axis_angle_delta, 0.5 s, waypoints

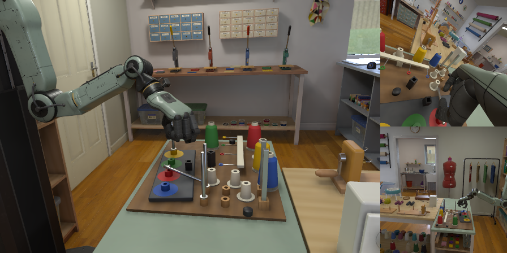R 582 20 977, 9 -3 -100, 91 -39 9, 9, tips 22 36 128, 24 76 131, 8 53 90, -13 48 80. Camera 846 -699 1282, -30 90 -31, 95 30 -4

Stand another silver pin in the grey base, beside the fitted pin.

position: 3.2 -2.4 -3.3; rotation: 0.13 -0.10 -0.99 34.8; gripper: 1.0; thumb: 0.0 -0.1 0.0; index: 0.0 0.0 0.0; middle: 0.0 0.0 0.0; ring: 0.0 0.0 0.0
